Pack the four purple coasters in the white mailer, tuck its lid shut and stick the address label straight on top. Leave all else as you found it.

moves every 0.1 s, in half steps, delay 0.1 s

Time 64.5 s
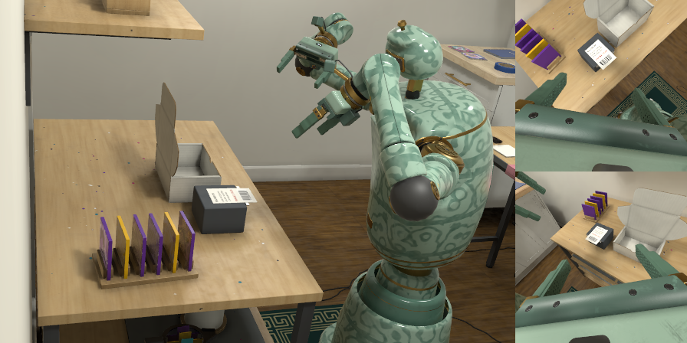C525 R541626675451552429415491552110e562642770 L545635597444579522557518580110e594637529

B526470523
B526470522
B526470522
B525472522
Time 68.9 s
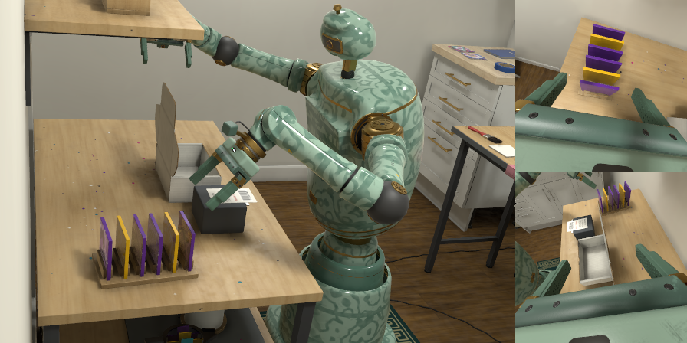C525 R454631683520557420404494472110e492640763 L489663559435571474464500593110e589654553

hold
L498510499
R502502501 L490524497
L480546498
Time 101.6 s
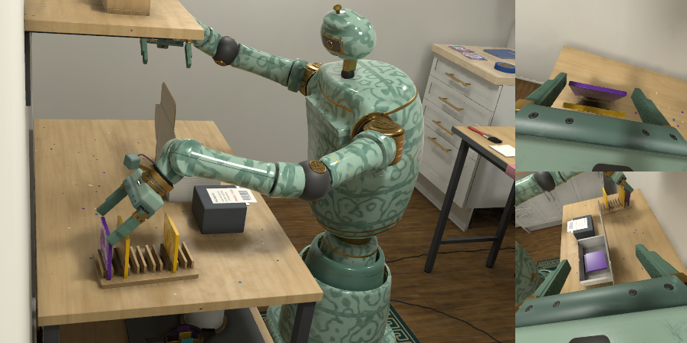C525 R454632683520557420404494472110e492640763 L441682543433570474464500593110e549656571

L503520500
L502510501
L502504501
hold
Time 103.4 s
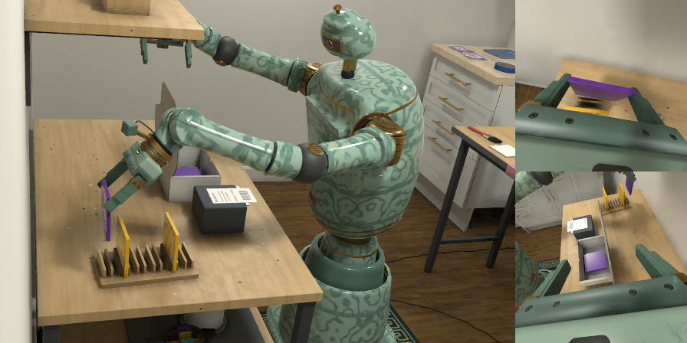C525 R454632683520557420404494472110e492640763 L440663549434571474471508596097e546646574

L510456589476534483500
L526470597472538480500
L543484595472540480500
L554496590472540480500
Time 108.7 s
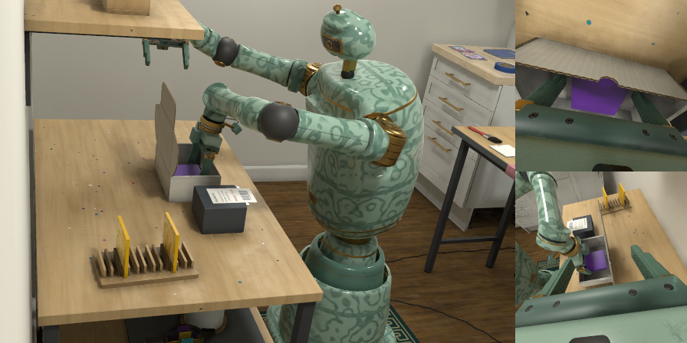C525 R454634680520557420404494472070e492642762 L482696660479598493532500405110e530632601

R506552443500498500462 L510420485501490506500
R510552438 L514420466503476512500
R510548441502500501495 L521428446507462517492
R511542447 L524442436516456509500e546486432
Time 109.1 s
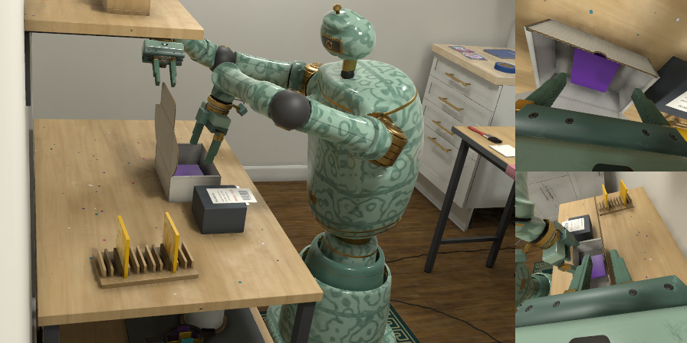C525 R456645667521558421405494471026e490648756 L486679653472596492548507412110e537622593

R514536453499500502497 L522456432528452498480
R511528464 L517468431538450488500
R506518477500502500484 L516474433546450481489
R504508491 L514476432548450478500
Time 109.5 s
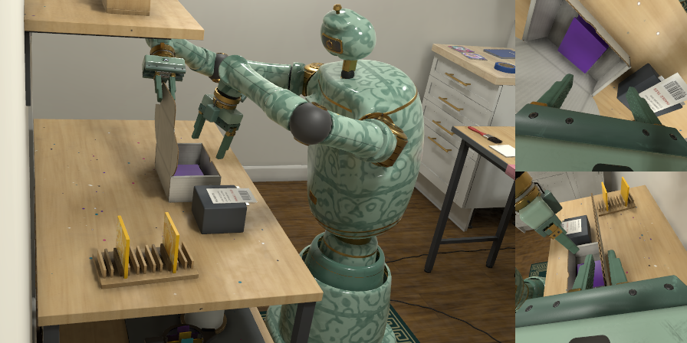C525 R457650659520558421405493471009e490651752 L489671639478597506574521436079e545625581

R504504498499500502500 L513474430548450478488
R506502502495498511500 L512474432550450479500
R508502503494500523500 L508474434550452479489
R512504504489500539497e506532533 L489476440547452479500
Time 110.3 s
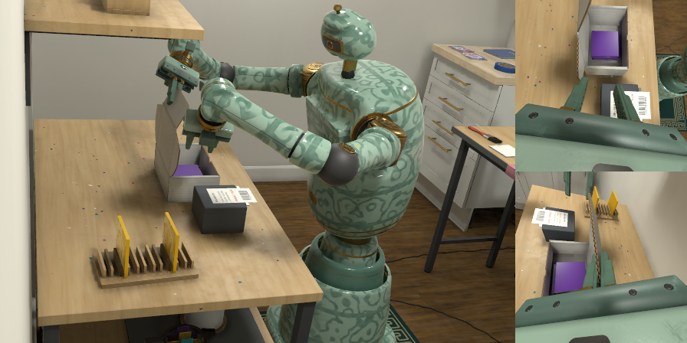C525 R462652660492548412421443476006e493664765 L480659612481576562597507521040e559641564

R517512504480498559500 L456496486517480493500
R515512503480500562500 L476500495508490499500
R512514504480500562500
R510514503480500559500
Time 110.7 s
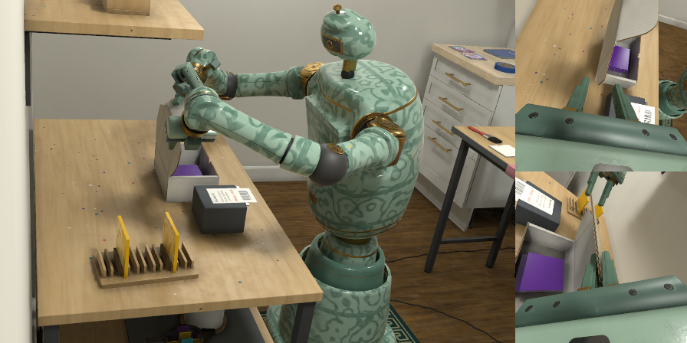C525 R465654661477530408451414484006e497672771 L473658610478571567595501531040e556642566

R509514501480500559500
R509514501479500561500
R506514502481500558500
R504512501486500544500
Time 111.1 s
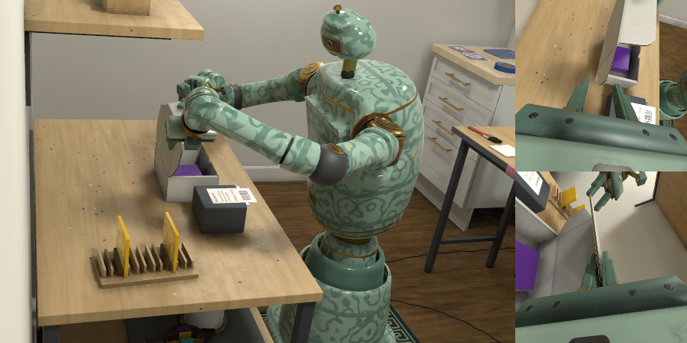C525 R467657661469501405499400500006e505686777 L473658610477571567595502531040e556642566

R504508501491500530500
R503504500494500515500
R500502500498500503504
R498500499501500491500
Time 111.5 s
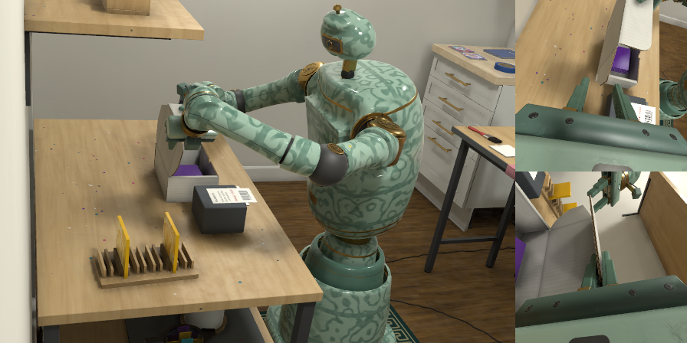C525 R467658662469493405513401504010e507688778 L473658610477571567595502531040e556642566

R496498499506500477513
R492494497513500460500
R490490497517500448510
R490488500517500441500
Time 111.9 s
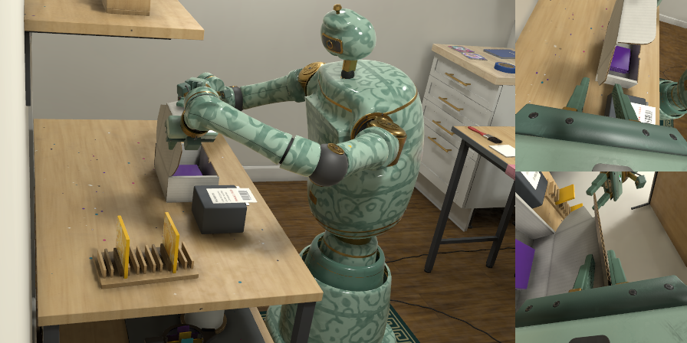C525 R465656661470509405485401495033e503683776 L473658610477571567595502531040e556642566

R491488506519500440508
R490486510520500441500 L502500501
R492480519519500442500
R497468545517500453500
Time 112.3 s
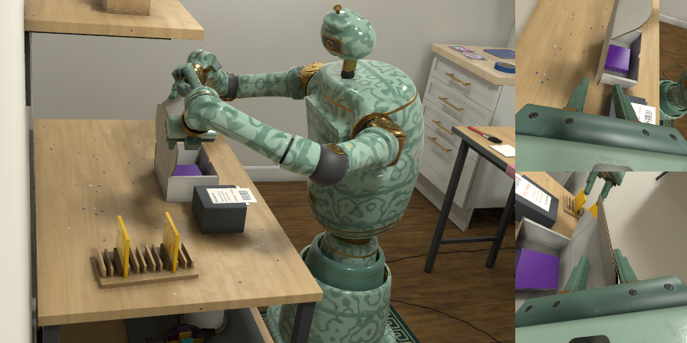C525 R463653663478532408447417484041e498673773 L473658610477571567595502531040e556642566

R502460573513500465500
R500460586512502469500
R491474585515502469500
R470508567522504459500
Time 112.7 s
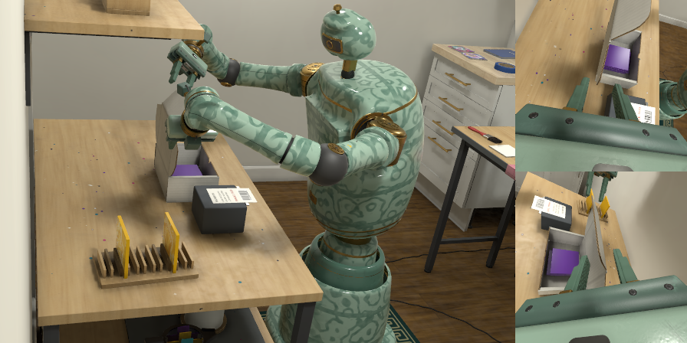C525 R463644681491547412423441476041e498660780 L474658610477571567595502531040e556642566

R448542552532506449500
R440560543535506444500
R444560541534506446500
R457546533527504458500
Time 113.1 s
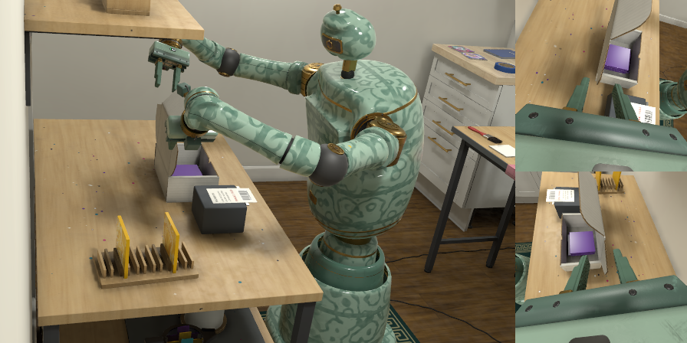C525 R452653690509564424407478470041e496653776 L473658610477571567595502531040e556642566

R470530521520504472500
R485518511511502488500
hold
R502504501502500501500
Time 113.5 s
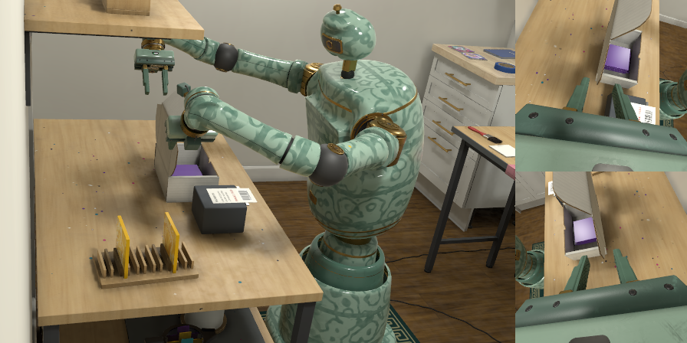C525 R447658694520570432404498471041e493647768 L473658610477571567595502531040e556642566

hold
R501504498502500501497 L502504501
R505512493500502503497 L499510509499502502500
R509522484499502504496 L494518518499504504494
R511534474498502506500 L488532531499506504500
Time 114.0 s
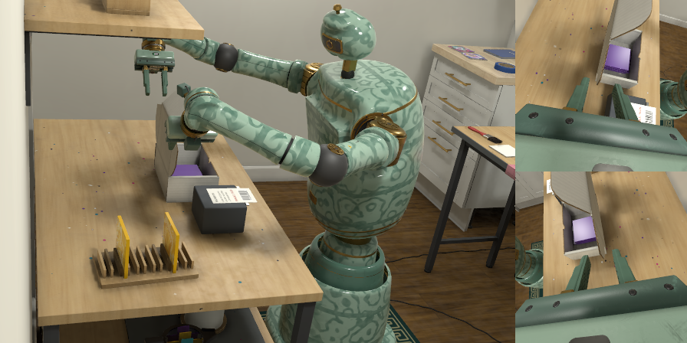C525 R447659693519571432404498471038e493647768 L473659611477571567595502530040e555642566

R514542463498500506493 L484544540498506506491
R513546460 L484546543
R512542462499500502497 L488542538
R510530473 L493530527
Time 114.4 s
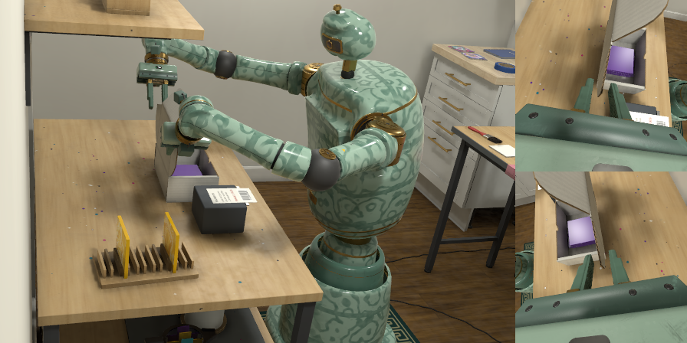C525 R450669685516571432404494471024e493655767 L469668620477571567596506526026e552648569

R504518483500500500483 L497518518500500500481
R503508492 L499510509
R504502498500502500500 L500504503500498500500
R504500501499512502500 L503502502502488501500
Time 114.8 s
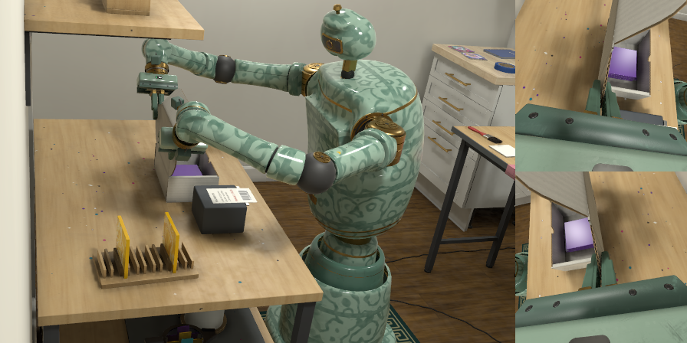C525 R451672681516571432404494472004e493657766 L468672623477571567596506527005e551649569

R507502500497526500500 L506500502502474501500
R512502501498544499500 L510502503502458501500
R513502502498558499500e521530547 L514504505502442501500
R516502502496564499500 L514504508503436500500
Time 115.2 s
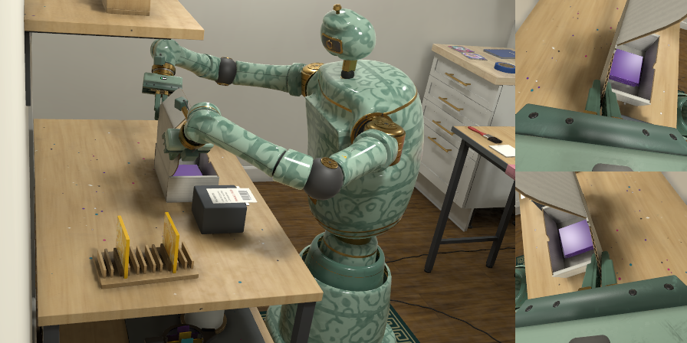C525 R452672681498571429400494497005e496662774 L470672624461570560587506550005e559651563

R516502499494566498500 L512502511504434501500
R515502496497566498500 L511502513503434500500
R516502494501566496500 L510502514502434497500
R515502493502566494500 L507502515502434494500
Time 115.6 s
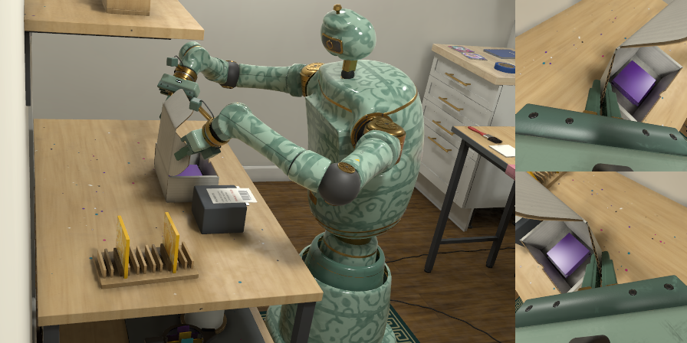C525 R455673681468569435408495540005e498664779 L472672625439569539557505582005e563650561

R513502489502566494500 L507502515501432491500
R511502488501566491500 L504502515501432491500
R511502488503562490500e477430439 L502500514503436492500
R509502491501550491500e485424452 L502500511503450492500
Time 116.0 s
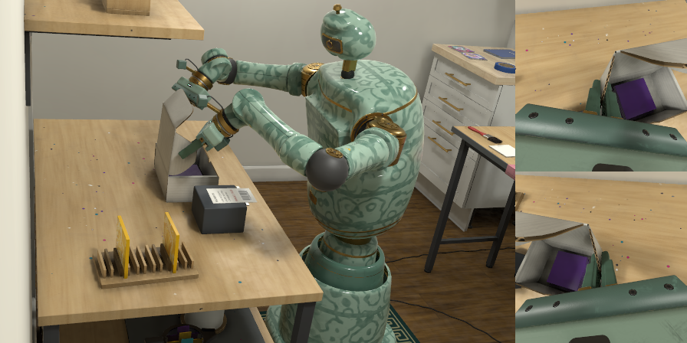C525 R457673679445572458438498579004e494658770 L473672629431572506511502599005e555644567

R507502497502534494500e493442465 L503500507502466494500
R506502499502518497500 L502502504501482496500
R503500500501506498510 L500502503500494497509
R506500495500498500500 L501502508498502499500
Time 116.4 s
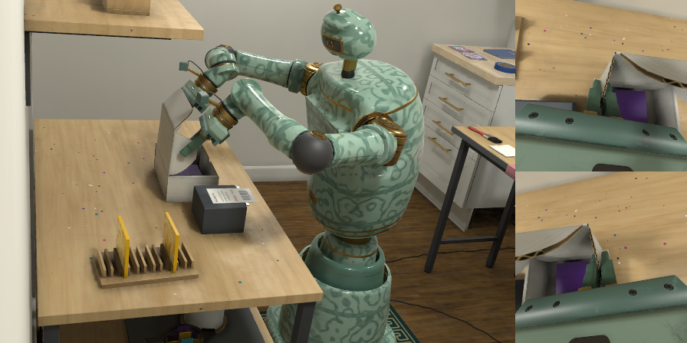C525 R459673678438575476462499593007e492647762 L473672630434575489484500599005e547639574

R511500488500492500522e500488497 L503502517499508502529
R519502477500480503500e500484503 L505500528499518502500
R525502471499470504509e503488507 L506500536498530503509
R526502474498462506500e504504518 L505502538498538506500
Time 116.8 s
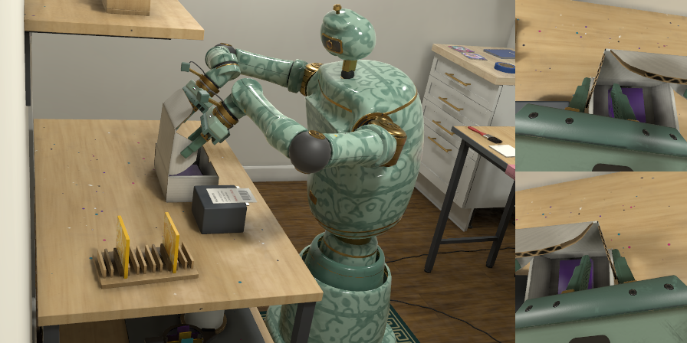C525 R461673674440574469452498588046e492645763 L474672635433574495494501600045e547640574

R522500476498456506500 L506502533498542506500
R517500483499464504500 L505502523499534504500
R511502491498476503503 L503502512499524504503
R504502501498478503500 L506502502500522503500
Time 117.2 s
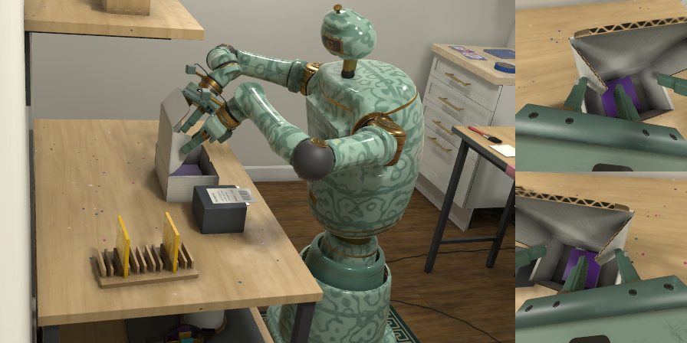C525 R465672670448572454431497572049e493648767 L475672641431571512520503598049e550644571

R503502510499474502500 L509502494502528501500
R505504521499460502500 L513502485500542503500e546514464
R505502528498444503503 L520504480501554506503e559514459
R503502534498438506500 L520502475499562504500e554518465
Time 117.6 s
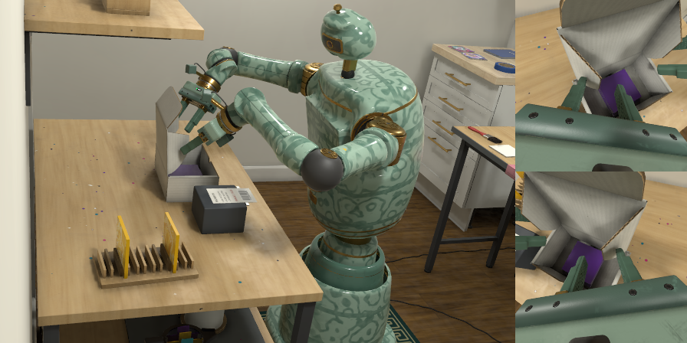C525 R466673672458571443418496557049e495651774 L476672639434570527540504591049e556646566

R500500534500438507500 L519500470497564505500
R494500535503436507500 L514500466495564507500
R490496537503436507500 L512498462494562505500
R491496540503438510500 L513494460493560507500
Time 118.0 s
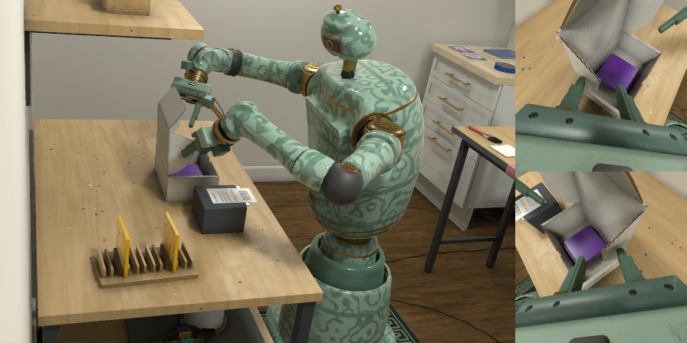C525 R465672680485569429401492512052e499654784 L480672632450569553578508563052e565650560

R484494543503444512500 L510492458491556509500
R460484538499466522500 L488484447490536517500
R439478530495488528497 L466478441490514527497
R442480513495498524500 L459480458491502523497
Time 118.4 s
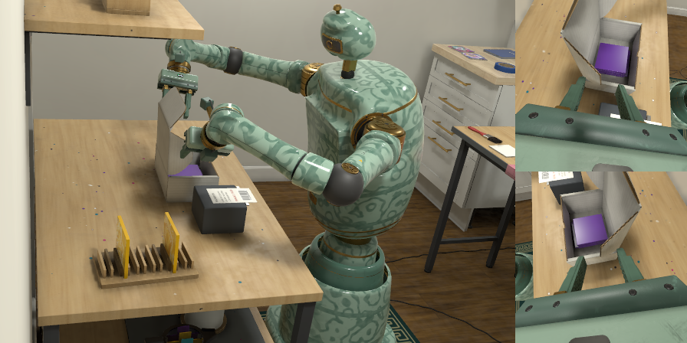C525 R460670689505570428405481475052e499653784 L480670622467569564594518529052e565650560

R455488497497500515500 L460488477494500515500
R476496493497500508500 L474496491497500508500
R492500497
hold
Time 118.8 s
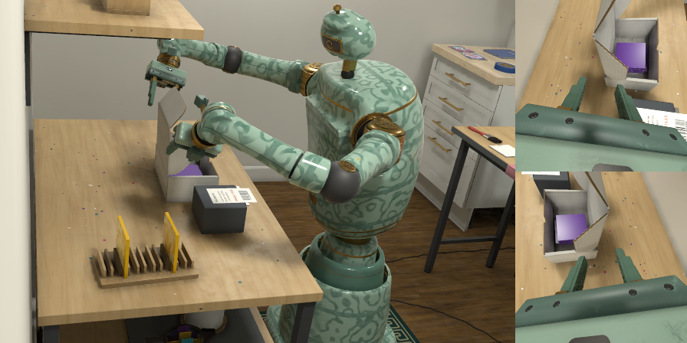C525 R450667690497567426408469475049e498652782 L472667615459567562591531527049e563649561

hold
hold
hold
hold
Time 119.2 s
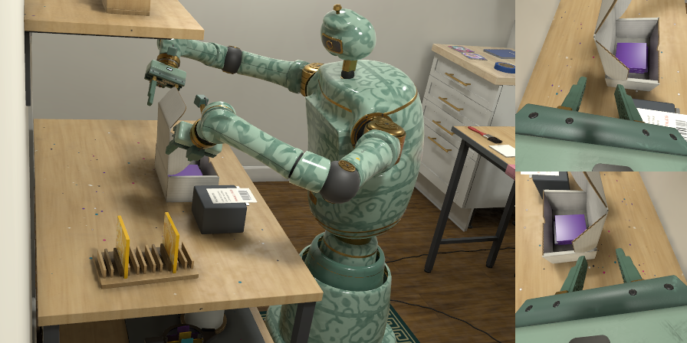C525 R450667690497567426409468475049e498652782 L472666616459567562591531527049e563649561

R501502491502500497500 L494502508501500498503
R501504478504500491506 L487504518503500492506
R504506463504500488500 L482506532504500488500
R509508457503500490512 L481506540503500490507
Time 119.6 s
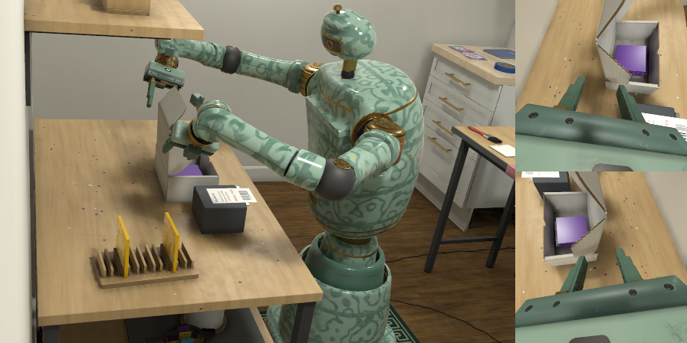C525 R450667685501569428407474474055e496651777 L470667620463568563593526527055e558649564

R516506457500500493500 L487504545502500494500
R521504461 L495504545
R518504464500502500500 L497504542500500500500
R517504466500502503493 L497504539499500502492
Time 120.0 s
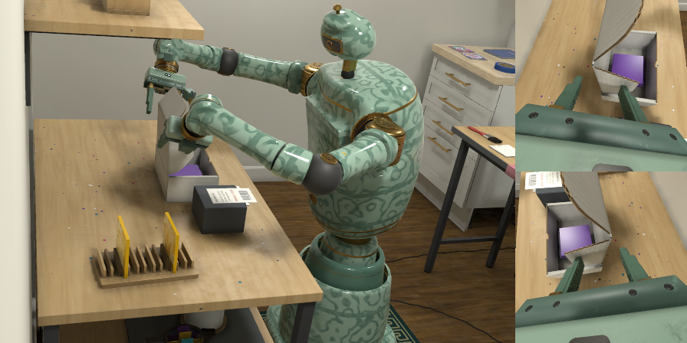C525 R453668676503569428406478474061e494652771 L468668629465569563594523527062e553648568

R522506479499500509500 L508506530497500508500
R530510497495500514490 L520510520497500515493
R535512506493500520500 L530512514496500519500
R536514508494500523495 L533512512495500521495
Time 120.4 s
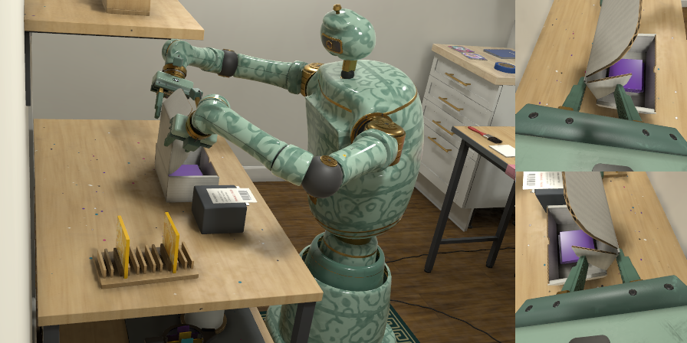C525 R458670674497568427408470475047e494653773 L470669634460567562592530526047e554650567

R536516508494498523500 L535514510494500523500
R536518508494498523500 L535516510494500523500
R536520508492500521500 L533520512494500523500
R531522508492500521500 L532524510494500523500
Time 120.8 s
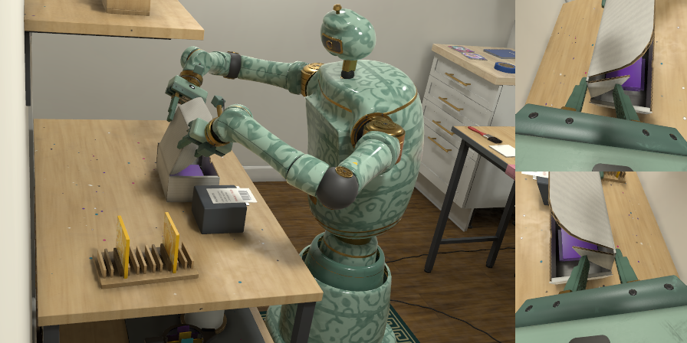C525 R465673676486563423415453477042e499657782 L477672636448562559585547525042e563653561

R530526507494500523500 L529526511494500523500e533506484
R525526506495500521500 L526526509492502521500
R519520504496500517500 L520522507494502515500
R513514502497500510500 L514516505497500510500
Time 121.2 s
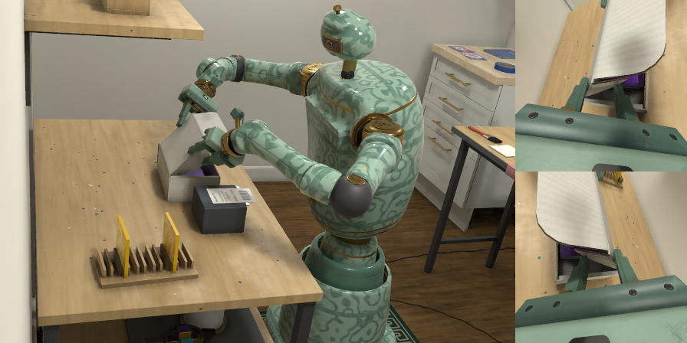C525 R471678677476556421424438479042e503661789 L483677637438556556575562522042e570655558

R509508501
hold
hold
hold
R503496510500498500503
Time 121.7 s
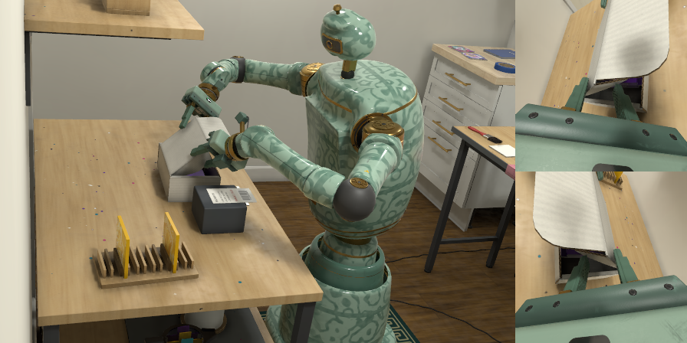C525 R472679678474555420426436480042e504662791 L484678638436554555573565521042e572657557

R508486523500498500509
R511470543 L502504501
R514458552501502498500
R517454544509506494500
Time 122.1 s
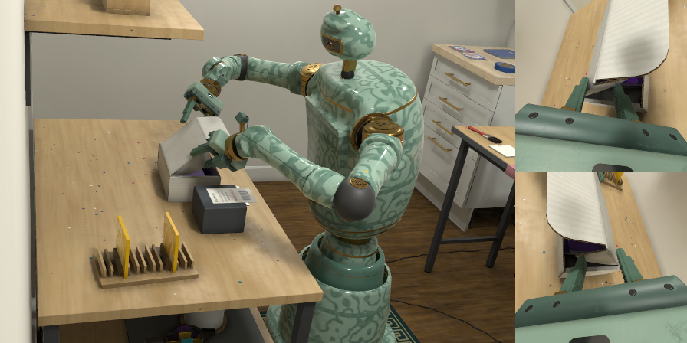C525 R474674684474555420426436480051e509659798 L484678638436554555573565521042e572657557

R516452529517510490496
R516450516522514486500
R515452510525514486497
R516456502525514486500
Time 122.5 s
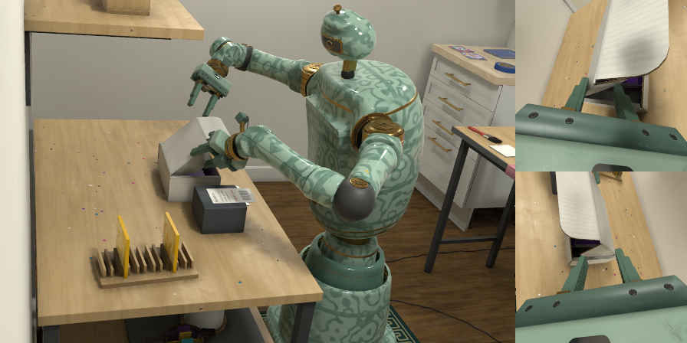C525 R478662690473567430419445478044e506648795 L484678638436554555573565521042e572657557

R519462487521512488500
R523478457515508493500
R526494430507504497500
R526502413e465474418
